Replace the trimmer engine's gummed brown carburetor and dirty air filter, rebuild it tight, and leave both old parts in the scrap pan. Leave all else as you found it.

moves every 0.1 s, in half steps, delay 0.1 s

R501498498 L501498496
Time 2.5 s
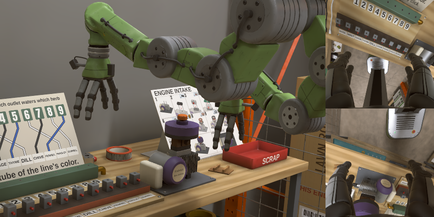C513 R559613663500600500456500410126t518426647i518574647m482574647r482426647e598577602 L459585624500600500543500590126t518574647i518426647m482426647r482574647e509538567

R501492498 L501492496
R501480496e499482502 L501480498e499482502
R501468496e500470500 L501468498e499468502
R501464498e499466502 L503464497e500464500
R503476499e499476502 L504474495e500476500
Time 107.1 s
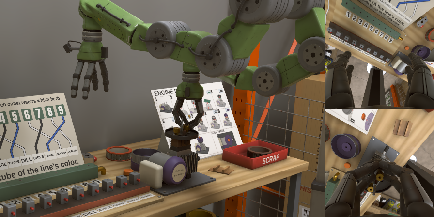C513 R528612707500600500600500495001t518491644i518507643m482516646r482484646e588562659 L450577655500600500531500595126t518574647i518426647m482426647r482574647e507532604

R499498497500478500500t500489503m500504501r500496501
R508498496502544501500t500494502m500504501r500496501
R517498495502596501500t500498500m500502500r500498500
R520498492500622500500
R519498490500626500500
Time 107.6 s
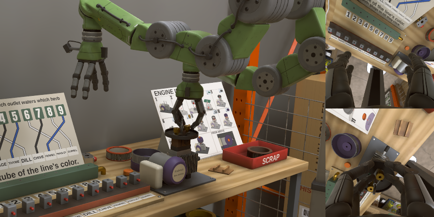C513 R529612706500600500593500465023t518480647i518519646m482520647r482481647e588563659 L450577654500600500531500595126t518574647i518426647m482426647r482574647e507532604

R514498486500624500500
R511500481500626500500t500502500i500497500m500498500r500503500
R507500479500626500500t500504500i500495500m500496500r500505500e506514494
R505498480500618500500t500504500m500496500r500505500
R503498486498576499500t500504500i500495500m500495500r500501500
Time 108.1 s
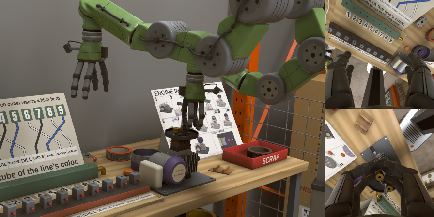C513 R532612703500600500510501401018t518483646i518516647m482518646r482482647e591568656 L450577655500600500531500595126t518574647i518426647m482426647r482574647e507532604

R502500494498522499500t500502500i500499500m500498500r500502499
R501500504500456500500t500502499i500495498m500495498r500507497
R500500513500406500500t500506497i500489495m500488495r500514494
R496498516500380500500t500511495i500483492m500482492r500521491
R492498516500374500500i500486493m500482492
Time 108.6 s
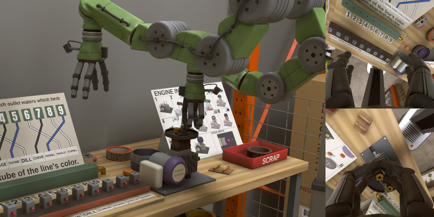C513 R532612704500600499540499408000t518491644i518505642m482515646r482484646e590567657 L450577655500600500531500595126t518574647i518426647m482426647r482574647e507532604

R489498513502374501500i500492496r500520492
R487496508502372501500t500502499i500497499m500486494r500515494
R483496505502374501500t500499500i500501500m500490496r500511496
R485498501499382502500t500493502i500509503m500498499r500502499
R490498499499424502500t500490503i500515504m500503500r500496500
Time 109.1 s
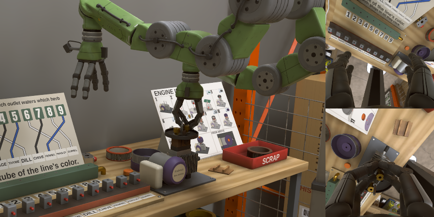C513 R528612707501600500599499484000t518491644i518505642m482516646r482485646e588562659 L450577655500600500531500595126t518574647i518426647m482426647r482574647e507532604

R499498497500478500500t500491503m500504501r500496501
R510498497502544501500r500496500
R517498495502594501500r500498500
R520498492500620500500
R517498489500626500500
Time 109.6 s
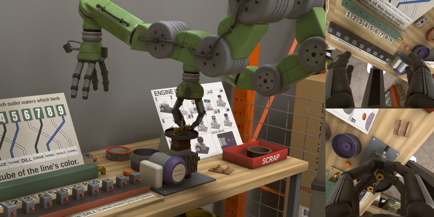C513 R529612706500600500594500465022t518481647i518519646m482519647r482480646e588563659 L450577654500600500531500595126t518574647i518426647m482426647r482574647e507532604

R514498484500626500500
R513500481500626500500t500503500i500498501m500496500r500502501
R509500482500626500500t500506500i500496501m500494500r500504501
R504500482500618500500r500505500
R500498487498576499500t500504500i500495500m500496500r500506500
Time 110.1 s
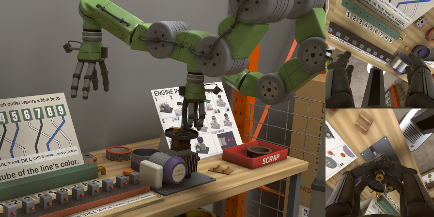C513 R532612703499600501510501401016t518485647i518517647m482517647r482482647e591569656 L450577654500600500531500595126t518574647i518426647m482426647r482574647e507532604

R500498494498522499500t500502498i500495497m500494497r500506497
R501498504500456500500t500506497i500489495m500487494r500512495
R500500513500404500500t500500501i500499500m500496499r500505499
R496498516500378500500t500499502r500505500
R493498514500374500500m500496500r500506500
